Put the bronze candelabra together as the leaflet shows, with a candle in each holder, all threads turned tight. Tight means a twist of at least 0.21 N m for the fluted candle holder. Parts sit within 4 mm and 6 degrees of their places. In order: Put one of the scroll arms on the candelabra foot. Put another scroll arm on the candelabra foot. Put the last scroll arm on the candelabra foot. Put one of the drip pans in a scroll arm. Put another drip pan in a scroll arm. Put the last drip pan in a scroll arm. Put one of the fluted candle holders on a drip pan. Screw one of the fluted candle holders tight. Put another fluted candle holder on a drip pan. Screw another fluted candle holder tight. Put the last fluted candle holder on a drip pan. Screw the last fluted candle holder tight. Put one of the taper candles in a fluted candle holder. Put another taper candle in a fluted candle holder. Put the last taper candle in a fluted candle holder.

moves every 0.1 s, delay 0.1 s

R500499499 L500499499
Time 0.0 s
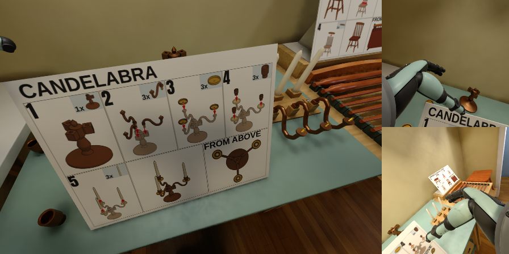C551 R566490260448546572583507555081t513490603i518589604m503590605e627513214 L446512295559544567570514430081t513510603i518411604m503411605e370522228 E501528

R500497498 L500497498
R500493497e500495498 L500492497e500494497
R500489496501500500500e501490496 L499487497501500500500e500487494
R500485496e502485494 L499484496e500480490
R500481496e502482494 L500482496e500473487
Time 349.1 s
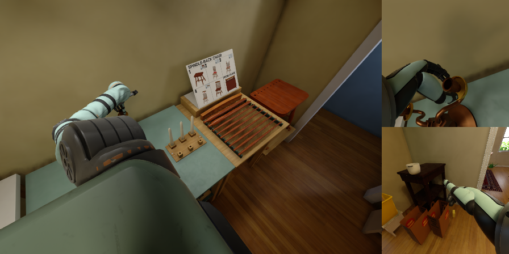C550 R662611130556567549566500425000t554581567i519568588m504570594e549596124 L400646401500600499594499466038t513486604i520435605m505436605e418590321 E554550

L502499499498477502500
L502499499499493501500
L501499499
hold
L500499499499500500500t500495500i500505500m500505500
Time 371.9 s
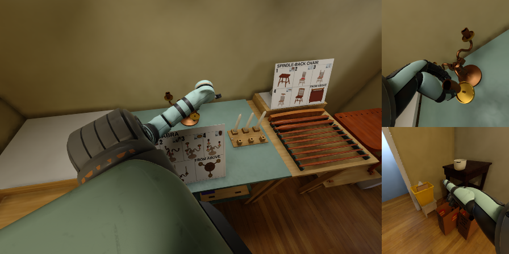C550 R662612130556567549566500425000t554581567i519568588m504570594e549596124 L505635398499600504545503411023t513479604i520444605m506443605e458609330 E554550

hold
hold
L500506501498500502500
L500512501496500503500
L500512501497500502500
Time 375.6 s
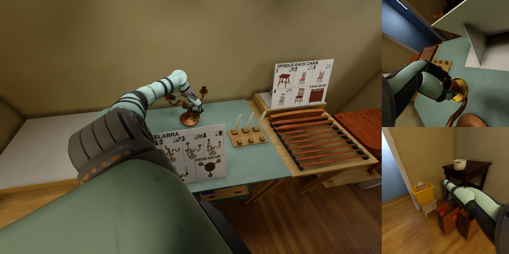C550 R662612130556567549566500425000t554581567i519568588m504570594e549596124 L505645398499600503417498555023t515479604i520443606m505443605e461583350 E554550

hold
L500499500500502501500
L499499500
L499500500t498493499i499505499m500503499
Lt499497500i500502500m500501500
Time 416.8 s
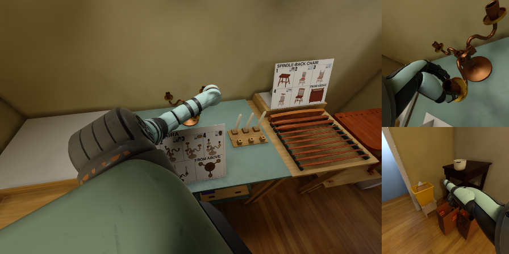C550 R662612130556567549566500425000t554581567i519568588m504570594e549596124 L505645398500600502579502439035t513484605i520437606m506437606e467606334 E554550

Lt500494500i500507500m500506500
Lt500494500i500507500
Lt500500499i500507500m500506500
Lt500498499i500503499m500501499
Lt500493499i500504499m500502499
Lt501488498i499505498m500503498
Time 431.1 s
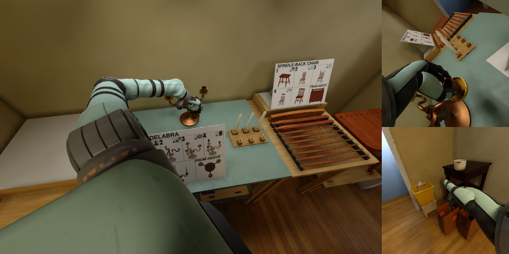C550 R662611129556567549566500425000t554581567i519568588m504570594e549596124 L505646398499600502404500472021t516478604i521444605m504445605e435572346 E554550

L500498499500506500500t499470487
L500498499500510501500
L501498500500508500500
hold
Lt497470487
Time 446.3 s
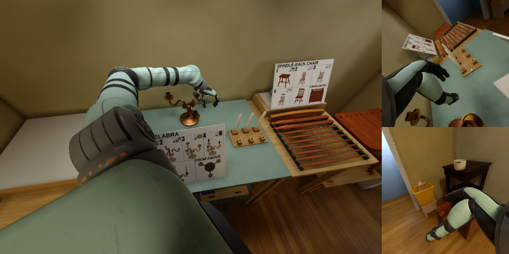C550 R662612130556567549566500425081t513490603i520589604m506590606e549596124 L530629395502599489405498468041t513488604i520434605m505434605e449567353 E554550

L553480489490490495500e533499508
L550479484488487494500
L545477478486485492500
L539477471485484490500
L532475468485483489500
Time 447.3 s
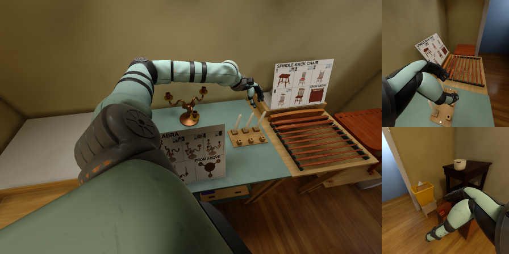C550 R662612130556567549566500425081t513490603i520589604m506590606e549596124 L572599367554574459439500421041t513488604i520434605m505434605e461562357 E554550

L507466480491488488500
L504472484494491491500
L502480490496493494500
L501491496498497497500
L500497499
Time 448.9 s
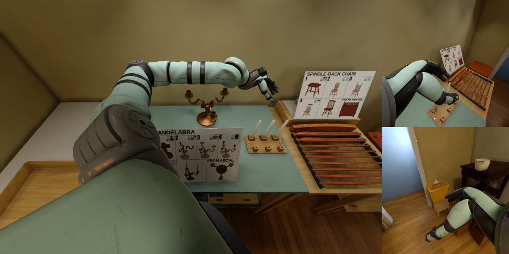C550 R662612130556567549566500425081t513490603i520589604m506590606e552596125 L575586360570561461452500413041t513488604i520434605m505434605e456564355 E554550

B500494574
B501494576
B501493578
B500493577
B500494574
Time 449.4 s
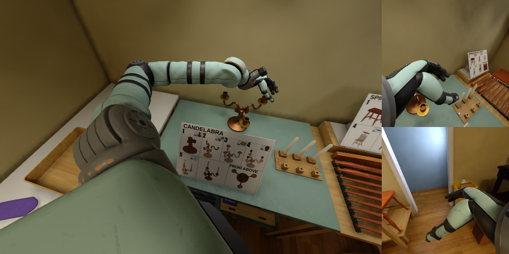C550 R662612130556567549566500425081t513490603i520589604m506590606e552596125 L575586360570561461452500413041t513488604i520434605m505434605e455564355 E554550

B500494569
B500495564
B500495557
B500496549
B501497540
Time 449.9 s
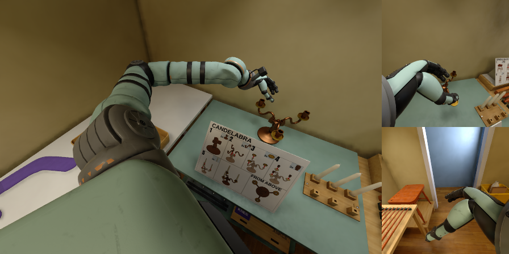C550 R662612130556567549566500425081t513490603i520589604m506590606e551596125 L575586360570561461451500413041t513488604i520434605m505434605e457564356 E554550

B501497529
B500498518
B500500509
B500500507
B500499513
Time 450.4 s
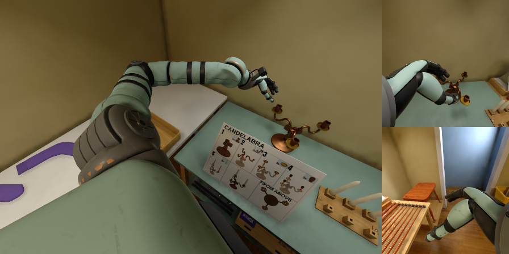C550 R662612130556567549566500425081t513490603i520589604m506590606e549596124 L575586360569561461452500413041t513488604i520434605m505434605e458564356 E554550

B500498524
B501497536
B501497546
B501496554
B502496561
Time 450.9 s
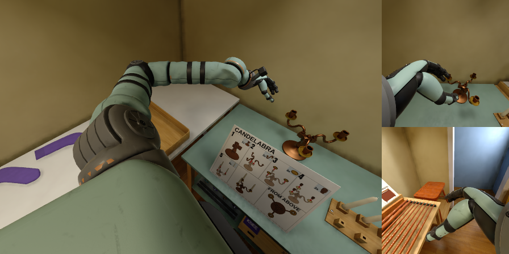C550 R662612130556567549566500425081t513490603i520589604m506590606e551596125 L575586360569561461452500413041t513488604i520434605m505434605e456564355 E554550

B502495568
B502495573
B502495576
B502495577
B502495577
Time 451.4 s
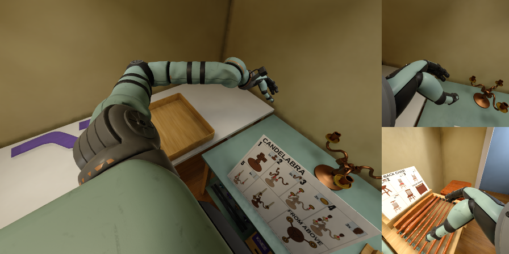C550 R662612130556567549566500425081t513490603i520589604m506590606e552596125 L575586360570561461452500413041t513488604i520434605m505434605e455564355 E554550

B502495575
B502495571
B502495566
B502496560
B501496552
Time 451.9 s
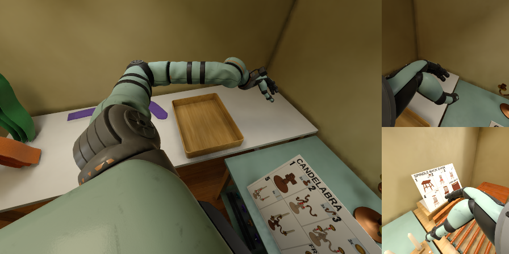C550 R662612130556567549566500425081t513490603i520589604m506590606e551596125 L575586360570561461451500413041t513488604i520434605m505434605e456564355 E554550

B501497543
B501498533
B501498522
B500499511
hold
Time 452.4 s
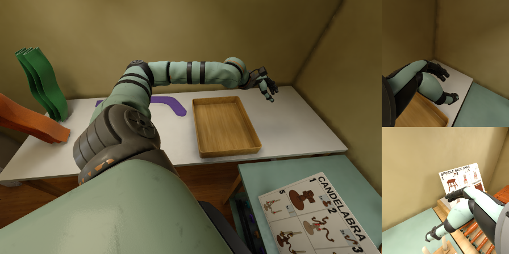C550 R662612130556567549566500425081t513490603i520589604m506590606e549596124 L575586360570561461452500413041t513488604i520434605m505434605e459564356 E554550

hold
hold
hold
hold
hold
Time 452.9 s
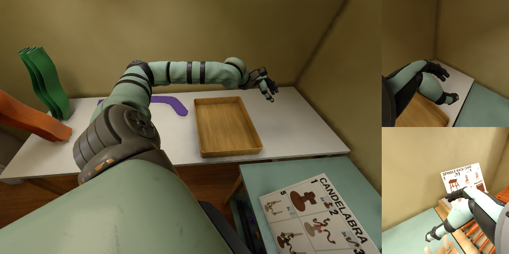C550 R662612130556567549566500425081t513490603i520589604m506590606e549596124 L575586360570561461452500413041t513488604i520434605m505434605e459564356 E554550

R499501500 L499501500
R499507500e500510502 L499507500e500514499
R499514500e501519502 L499516500e501526499
R499522500e501525502 L500523500e501532499
R500525500e500526503 L500525501e501533499
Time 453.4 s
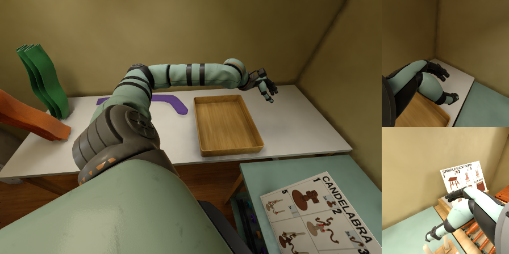C551 R661613129556567549566500425081t513490603i520589604m506590606e548597125 L574587360569561461452500413041t513488604i520434605m505434605e459567356 E554550

R500523500e501524503 L500523501e501529499
R500518500e501520501 L499518500500500500500e501524500
R499516500e500519500 L499517500e500523501
R499517500e500520501 L499518500e501524501
R499518500e500520501 L499518500e500524501
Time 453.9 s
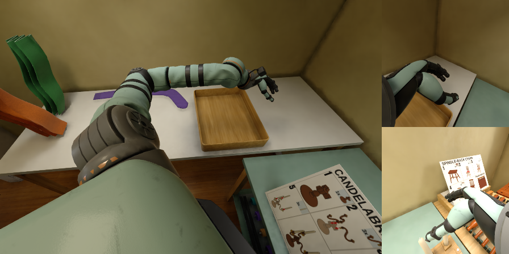C551 R659613127556567549566500425081t513490603i520589604m506590606e546597124 L572588358569561461451499413041t513488604i520434605m505434605e457570354 E554550

R499515500e500518500 L499514500e500522501
R499509500e500515498 L499508500e500518502
R499501500e500507499 Le500510501
L499498499
hold
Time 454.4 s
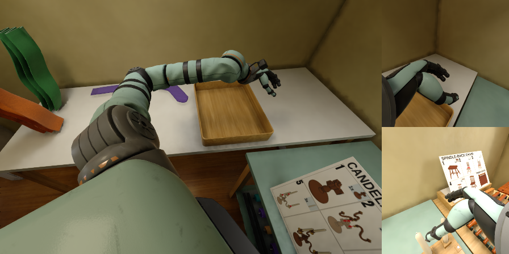C552 R657610126556567549566500425081t513490603i520589604m506590606e544596122 L570584357569561461452500413041t513488604i520434605m505434605e455570353 E554550

L498500499
hold
E497499
E484498
E462495
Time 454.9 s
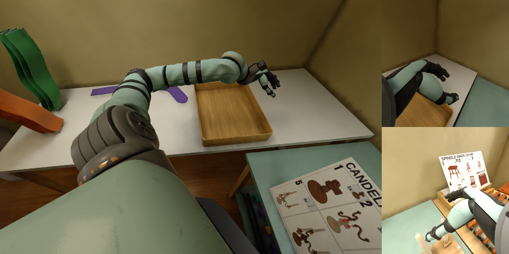C552 R659611129555567550567500426081t513490603i520589604m506590606e546596123 L568585358570561463453499412041t513488604i520434605m505434605e452571352 E553550

E434491
E406487
E380483
E360480
E345478
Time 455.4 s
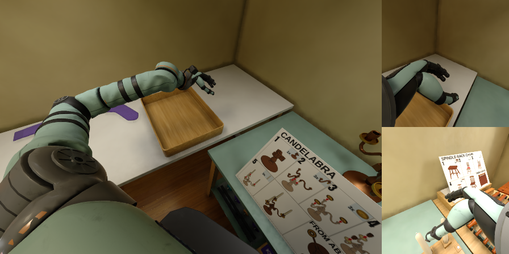C549 R689612221523567571595500469081t513490603i520589604m506590606e593597160 L495586373579561502504499400041t513488604i520434605m505434605e398572311 E523546

E336477
E334477
E339478
E350480
E367482
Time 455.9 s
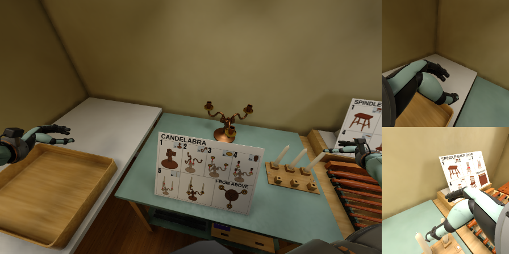C541 R625615369459567562584500555081t513490603i520589604m506590606e613600256 L385589314548561563580499440041t513488604i520434605m505434605e372574200 E472539

E389485
E417488
E447492
hold
hold
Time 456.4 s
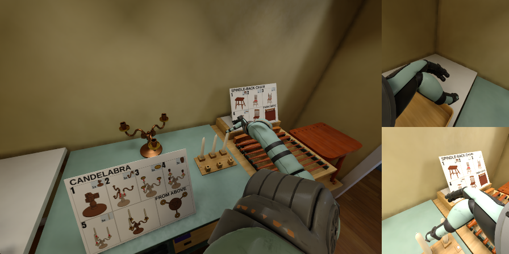C537 R553616408436567539552500585081t513490603i520589604m506590606e590601301 L359590256516561578598499480041t513488604i520434605m505434605e397576147 E447535

hold
hold
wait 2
R501500498501500501500t500502501m500499500
R506509494503503505500t500511502i500494501m500494500
R512520490505505509500t500517501i500489501m500488499
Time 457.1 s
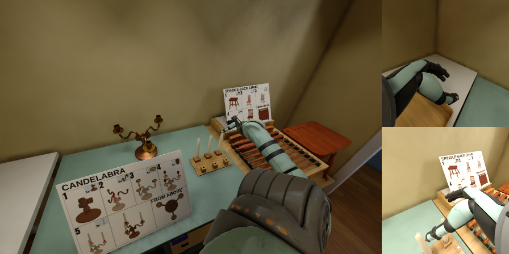C537 R551617408435565539552500586081t513490603i520589604m506589606e588604300 L359590254515561578598499481041t513488604i520434605m505434605e398576146 E446535

R520528488507506510500t500514501i500487501m500489500
R526533488507506510500t500510500i500489500m500489500
R524534493505504507500t499510500i500489500m500488500
R519532500503503504500t500505500i500490500m500488500
R508528504t500504500i500495500m500493500
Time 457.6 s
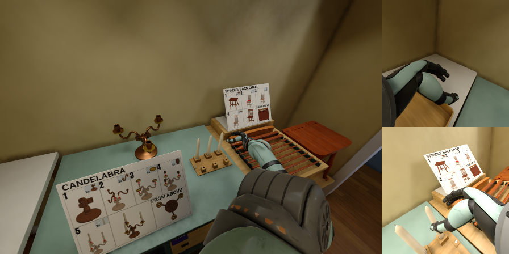C537 R562634405430550551559500580048t513510605i520570606m506571605e587609291 L359590254515561578598499481041t513488604i520434605m505434605e398576146 E446535

R497522505t500503500i500495500m500495500
R495511503m500497500
R498502501t500499500i500499500m500499500
Rt500506499i500496499m500496499
Rt500502500i500499500m500499500
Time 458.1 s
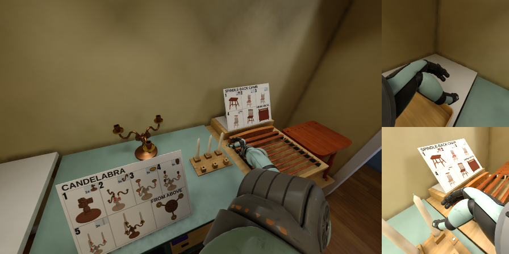C537 R562642406430549552560500580039t513513605i520565606m506565605e585610292 L359591254515561578598499481041t513488604i520434605m505434605e398576146 E446535

Rt500506499i500497499m500497499
Rt500499500i500501500m500501500
hold
hold
R501498500
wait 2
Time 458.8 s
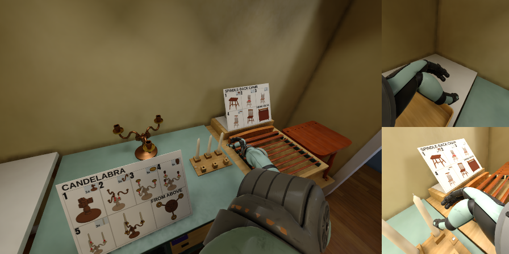C537 R562642407430549552560500580036t513515604i520564605m506564605e585610293 L359590254515561578598499481041t513488604i520434605m505434605e398576146 E446535

hold
R492501505501500500500
R484503510
R482503512
R483503513
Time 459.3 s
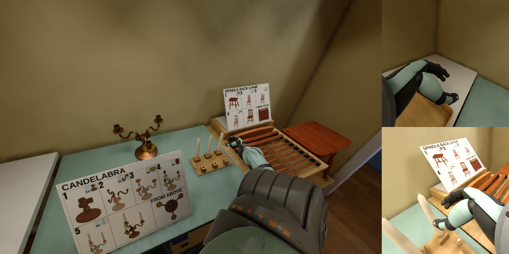C537 R556643410430548553560500580036t513515604i520564605m506564605e580613296 L359590254515561578598499481041t513488604i520434605m505434605e398576146 E446535

R485502511
R489501508
R494500504
hold
hold
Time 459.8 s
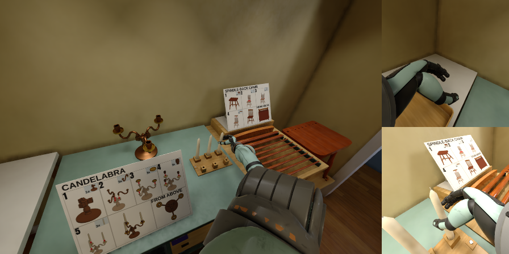C537 R551645414430548553560500580036t513515604i520564605m506564605e575615300 L359591254515561578598499481041t513488604i520434605m505434605e398576146 E446535

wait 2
Rt500503500i500498500m500498500
Rt500505500i500496500m500496500
Rt500505500i500496500m500496500
Rt500505500i500496500m500496500
Rt500504500i500496500m500496500
Rt500504500i500496500m500496500
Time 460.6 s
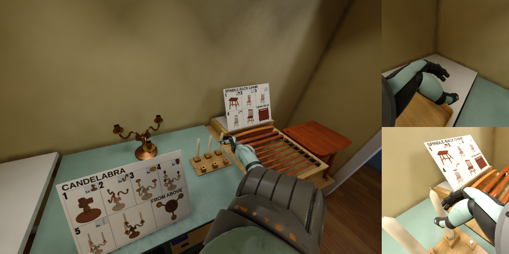C537 R551645414430548553560500580025t513521605i520558605m506558605e575615300 L359591254515561578598499481041t513488604i520434605m505434605e398576146 E446535

Rt500504500i500496500m500496500
Rt500504500i500496500m500496500
Rt500504500i500496500m500496500
Rt500504500i500496500m500496500
Ri500495500m500496500
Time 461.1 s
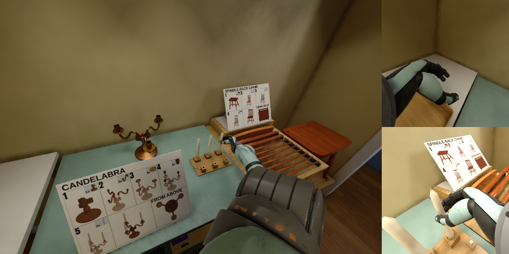C537 R551645414430548553560500580015t513526605i520553605m506553605e575615300 L359591254515561578598499481041t513488604i520434605m505434605e398576146 E446535

Rt500502499i500499500m499500500
Rt500507498i500498499m500499499
Rt501512496i499497498m500497498
Rt501513496i499495498m500495498
Ri499494498
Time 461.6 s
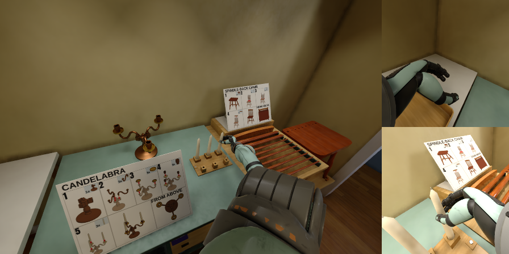C537 R551645414430548553560500580012t513528604i520553605m506552605e575615300 L359591254515561578598499481041t513488604i520434605m505434605e398576146 E446535

Rm499494498
hold
hold
hold
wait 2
R501496499
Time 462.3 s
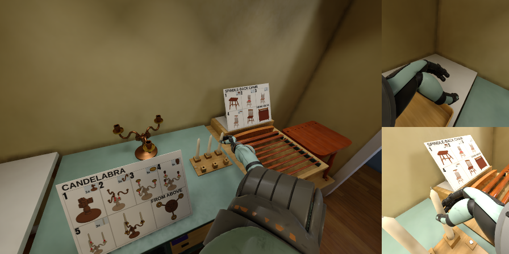C537 R551645414430548553560500580012t513528604i520552605m505552605e575615300 L359591254515561578598499481041t513488604i520434605m505434605e398576146 E446535

R501493499
R500490499
R500487499
R500485499
R500483499
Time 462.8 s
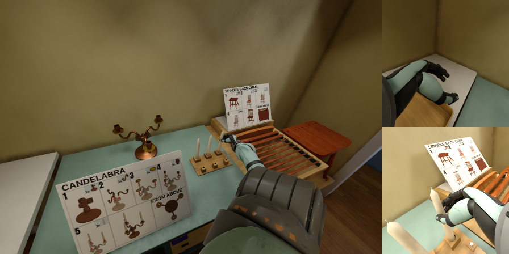C537 R551640414430548553560500580012t513528604i520552605m505552605e575616299 L359591254515561578598499481041t513488604i520434605m505434605e398576146 E446535

R501479500500499500500
R501474502500497500500
R499470508501491500500
R496466515501485500500
R491461522500485500500
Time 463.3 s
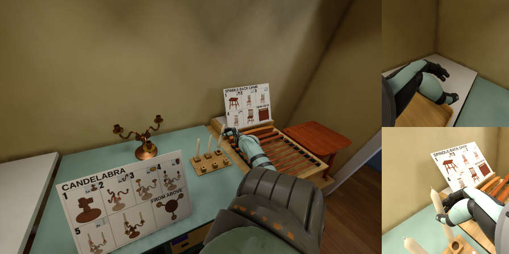C537 R550628417426548546552499585012t513528604i520552605m505552605e585604306 L359591254515561578598499481041t513488604i520434605m505434605e398576146 E446535

R484456526500487500500
R474454524500491500500
R466456520
R459460515
R455463512
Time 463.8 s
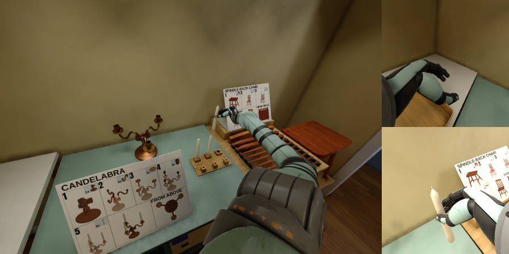C537 R536605429419548533537500593012t513528604i520552605m505552605e584588323 L359591254515561578598499481041t513488604i520434605m505434605e398576145 E446535

R453467509e478497523
R451470507
R449473506500502500500
R447475505500504500500
R446479505501504501500
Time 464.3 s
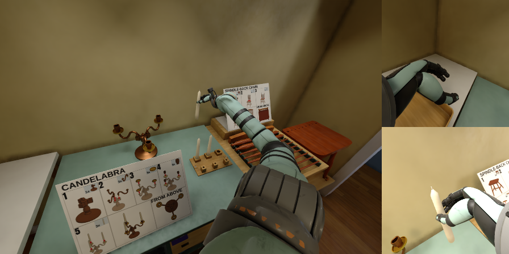C537 R509589434420549534539500592012t513528604i520552605m505552605e568587336 L359590254515561578598499481041t513488604i520434605m505434605e398576145 E446535

R445482505501504501500
R445487506500503500500
R444492507
R444498508
R446503509501498500500
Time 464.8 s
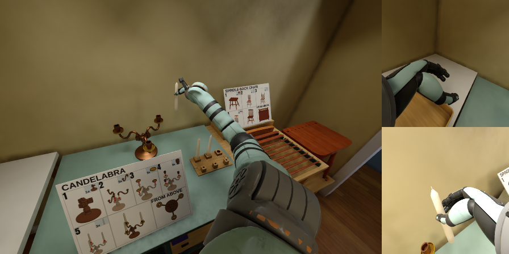C537 R478583439421548539544500590012t513528604i520552605m505552605e542588346 L359590254515561578598499481041t513488604i520434605m505434605e398576145 E446535

R451507509501496500500
R459512508500495500500
R474517505500496500500
R487520502500497501500
R496513500
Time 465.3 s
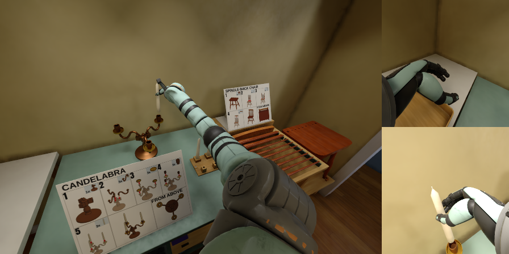C537 R456590443419548533538499593012t513528604i520552605m505552605e525585347 L359590254515561578598499481041t513488604i520434605m505434605e399576145 E446535

R501504499500500500500
hold
hold
hold
hold
hold
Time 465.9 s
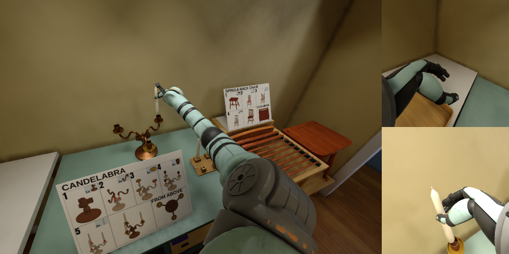C537 R455593443419548533537499593012t513528604i520552605m505552605e524586347 L359590254515561578598499481041t513488604i520434605m505434605e399576145 E446535

R501498498
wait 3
R501501499500500498500
R502503499500500497500
R502501498500500498500
R501499498
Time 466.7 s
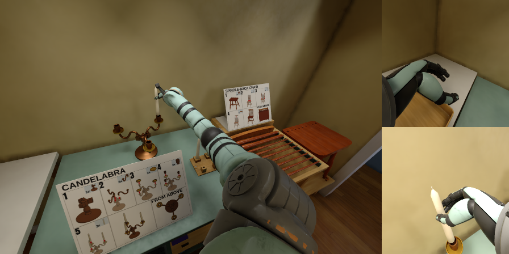C537 R455594443420550533537498593012t513528604i520552605m505552605e524586347 L359590254515561578598499481041t513488604i520434605m505434605e399576145 E446535

hold
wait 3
R501499499501500499500t500511497i499493498m500495498
R501501499
hold
R500501498
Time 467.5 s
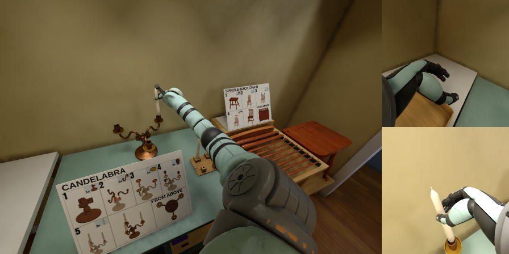C537 R455595443421551533537497593012t512527604i520551605m505552605e524586347 L359590254515561578598499481041t513488604i520434605m505434605e399576145 E446535

R501502498
R501502499
R501503499
R500505499
R500506500
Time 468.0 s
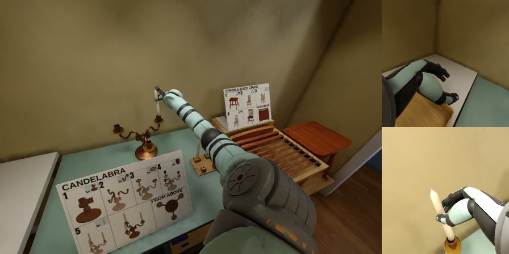C537 R455596443421551533537497593012t513527605i520551605m505552605e524587347 L359590254515561578598499481041t513488604i520434605m505434605e398576146 E446535

R501499500
R500497500
hold
hold
R501499499
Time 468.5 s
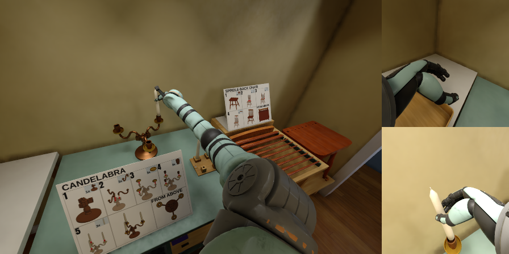C537 R455596443421551533537497593012t513527605i520551605m505551604e524587347 L359590254515561578598499481041t513488604i520434605m505434605e399576145 E446535

hold
hold
R500496500
R500493500
R501493499
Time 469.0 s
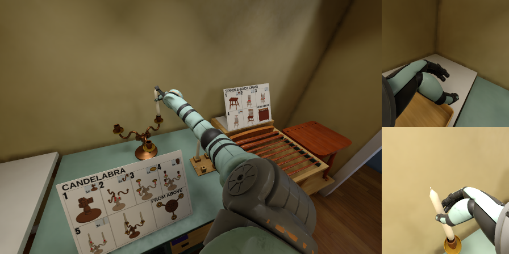C537 R455596443421551533537497593012t513527605i520551605m505551605e524586347 L359590254515561578598499481041t513488604i520434605m505434605e399576145 E446535

hold
hold
hold
hold
hold
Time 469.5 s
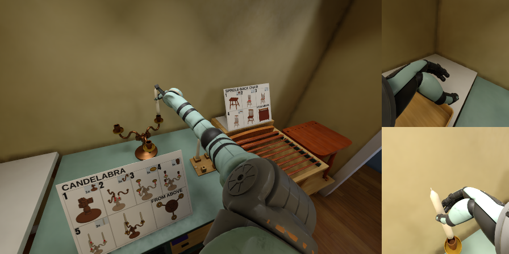C537 R455595443421551533537497593012t513527605i520551605m505552605e524586347 L359590254515561578598499481041t513488604i520434605m505434605e399576145 E446535

R501498500498500500500
R501498500493500500500
R501499500491500500500
R501499499
R501501498
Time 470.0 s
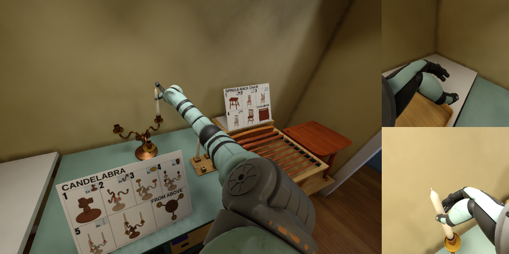C537 R455595443421554528537506593012t513527605i520551605m505552605e522584348 L359590254515561578598499481041t513488604i520434605m505434605e399576145 E446535

R500502498
R500502499
R501503499
R501503499
R501504499
